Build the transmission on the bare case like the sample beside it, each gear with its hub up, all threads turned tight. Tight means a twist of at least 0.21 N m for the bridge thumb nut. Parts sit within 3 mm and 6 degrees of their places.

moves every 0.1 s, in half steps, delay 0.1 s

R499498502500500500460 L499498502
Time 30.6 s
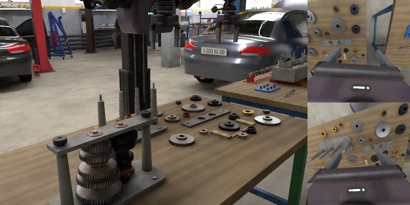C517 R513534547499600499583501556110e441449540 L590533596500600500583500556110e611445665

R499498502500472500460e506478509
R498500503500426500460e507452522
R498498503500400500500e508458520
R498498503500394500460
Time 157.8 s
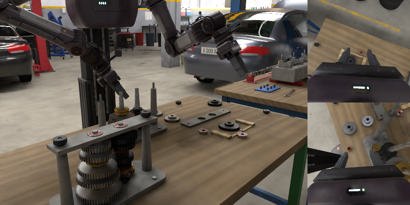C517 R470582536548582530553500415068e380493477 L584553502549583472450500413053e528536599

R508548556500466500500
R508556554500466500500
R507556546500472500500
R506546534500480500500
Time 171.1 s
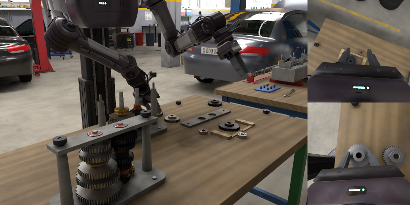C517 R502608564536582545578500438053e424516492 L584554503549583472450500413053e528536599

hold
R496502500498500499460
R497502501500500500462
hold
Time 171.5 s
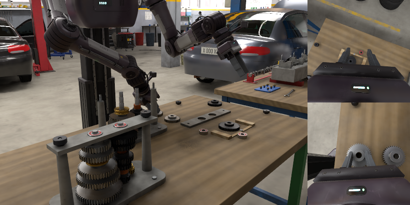C517 R502608564535582545578500438036e424516491 L584554503549583472450500413053e528536599

R497502501
R498488499
R497462498
R497428493501504498500
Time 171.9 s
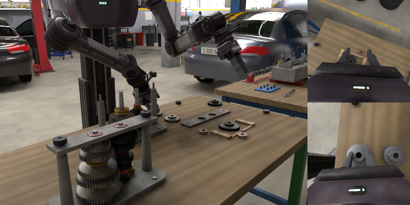C517 R502604564535583544578500438036e424514490 L584554503549583472450500413053e528536599

R490406482501506498500
R485398470500508500500
R485398467500508500500
R484398465501510498500
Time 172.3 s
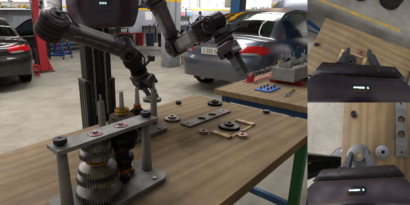C517 R499586559537583542575500434036e419507484 L584553503549583472450500413053e528536599

R483400462501512498500
R479406453500512500500
R474414442500516500500
R469428430501520498500
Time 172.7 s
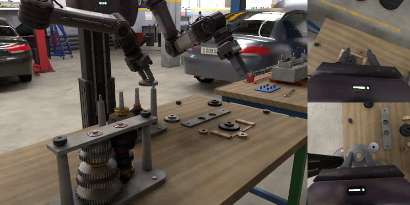C517 R495564547541583538567500426036e408494475 L584554503549583472450500413053e528536599

R463446417501522498500
R459464408500526500500
R457480404500526500500
R457492404500526500500e407470512
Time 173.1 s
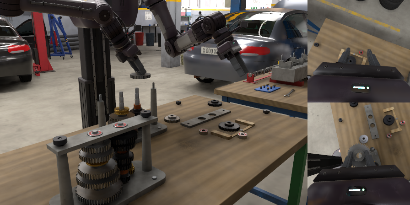C517 R486556527548583530552500415036e387486473 L584553502549583472450500413053e528536599

R458500403498528499500e414472519
R457504404498528499500
R456506406500526500500
R462504416500524500500
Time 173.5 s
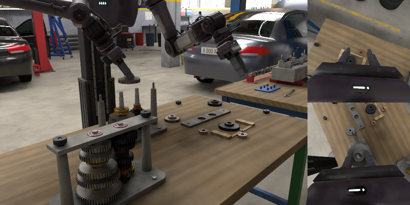C517 R477557505553583519533500406036e368481479 L584553502549583472450500413053e528536599

R473502437500518500500
R483500462500510500500
hold
R499496502498502499500
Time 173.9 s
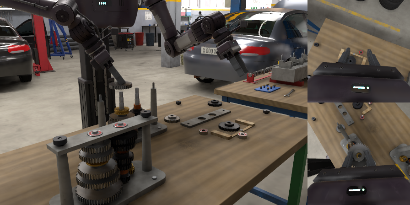C517 R473558495555583514525500403036e363479481 L584553502549583472450500413053e528536599

R500496504
hold
R499504502
R498520499
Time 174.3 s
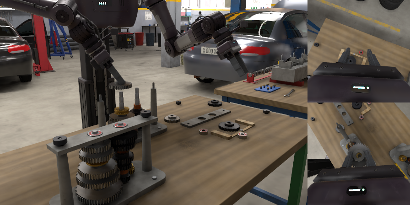C517 R473558496555582513524500403036e362480482 L584553502549582472450500413053e528536599

R498536499
R497544501
R499544502
R498542503
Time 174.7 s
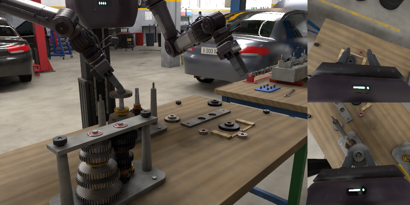C517 R473567495555582514524500403036e363482482 L584553502549583472450500413053e528536599

R497538501
R497528501
R497522501
R498520499
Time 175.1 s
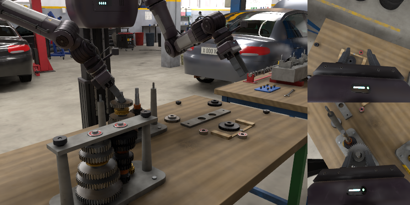C517 R473575496555582514524500403036e365486481 L584553502549583472450500413053e528536599

R497512501
R497502501
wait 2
R498498499500500500517
hold
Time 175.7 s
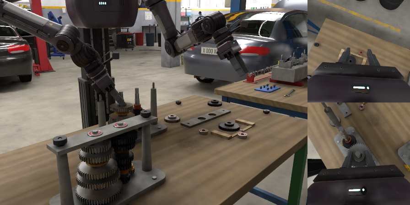C517 R473578496555582514524500403036e366487481 L584553502549583472450500413053e528536599

hold
hold
hold
hold
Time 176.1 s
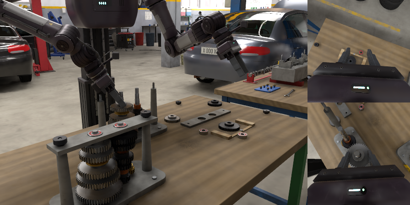C517 R473578495555582514524500403053e366487481 L584553502549583472450500413053e528536599

R496488502
R493468500e494480499
R496446495
R503430488
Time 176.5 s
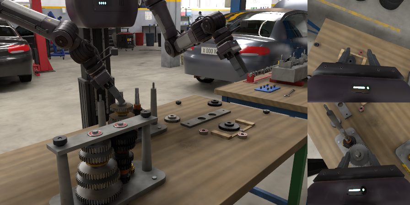C517 R472573495555582514524500403053e365485481 L584553502549582472450500413053e528536599

R512420484
R517414482
R519416481
R517418482
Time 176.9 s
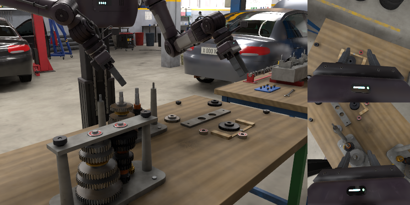C517 R476553490555582513524500403053e364478480 L584553502549583472450500413053e528536599

R515428486
R511448490
R505470496
R503486499
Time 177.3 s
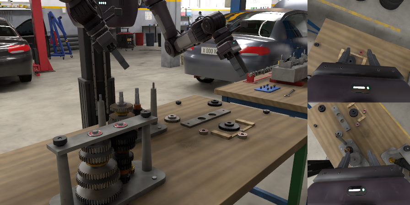C517 R478542487555582513524500403053e365475479 L584553502549582472450500413053e528536599

hold
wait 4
R501500503
hold
hold
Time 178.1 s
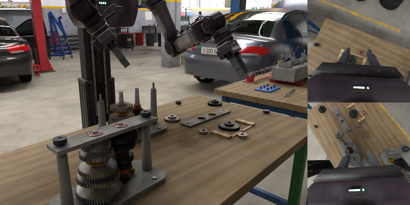C517 R478541487555582514524500403053e366474479 L584553502549582472450500413053e528536599

hold
L500496500498500499500
L501488491496500495500
L498472476492504490500
L498456457487508487500
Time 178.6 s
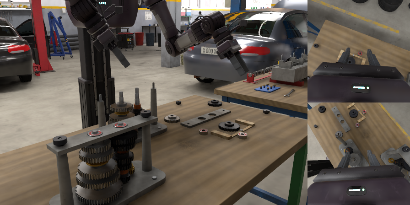C517 R478541487555582514524500403053e366474479 L584551500552580469449499414053e530535599

L492438439481512481500e534482486
L483426427476516478500e546474490
L470418417471522478500e551468489
R498498503 L452416413468530479500e554462488
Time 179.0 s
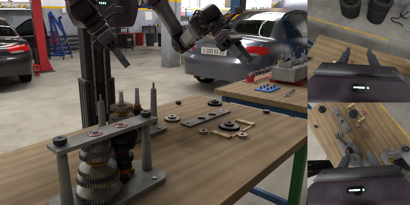C517 R478541487555582514524500403053e366474479 L581538486558566452441494420053e536531597

L435424417470534484500e557454490
L418440427473540491500e560446494
L407464445478544498500e559440498
L403490467488544504500e561432504
